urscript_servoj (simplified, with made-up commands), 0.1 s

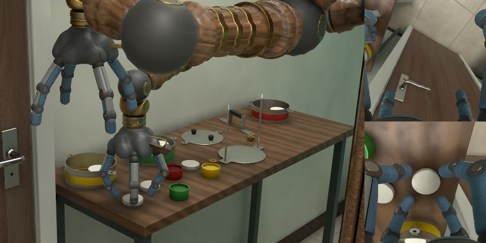R joints -8 74 -98 86 75 -81 52, 490 272 36, -1 0 -100, 71 71 0, 69, tips 0 -44 179, 44 0 178, 0 44 179, -45 0 179. L joints 100 94 -79 132 100 -96 16, 414 501 322, 0 0 -100, -96 29 0, 195, tips 0 110 179, 110 0 179, 0 -110 179, -110 0 179. Torso joints 406. Camera -506 1327 711, 59 -74 -32, -77 -63 4
right: servoj([-0.1436, 1.2953, -1.7176, 1.5092, 1.3028, -1.4103, 0.9088])
right: rq_move(165)
right: set_thumb([0.000, -0.044, 0.179])
right: set_index([0.044, 0.000, 0.178])
right: set_middle([0.000, 0.044, 0.179])
right: set_ring([-0.045, 0.000, 0.179])
left: servoj([1.7414, 1.6327, -1.3796, 2.3081, 1.7404, -1.6706, 0.2877])
left: rq_move(0)
left: set_thumb([0.000, 0.110, 0.179])
left: set_index([0.110, 0.000, 0.179])
left: set_middle([0.000, -0.110, 0.179])
left: set_ring([-0.110, 0.000, 0.179])
set_torso([0.406])

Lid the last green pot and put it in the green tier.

right: servoj([-0.1474, 1.2752, -1.7258, 1.4929, 1.2823, -1.3957, 0.9024])
right: rq_move(187)
right: set_thumb([0.000, -0.034, 0.179])
right: set_index([0.034, 0.000, 0.178])
right: set_middle([0.000, 0.034, 0.179])
right: set_ring([-0.035, 0.000, 0.179])
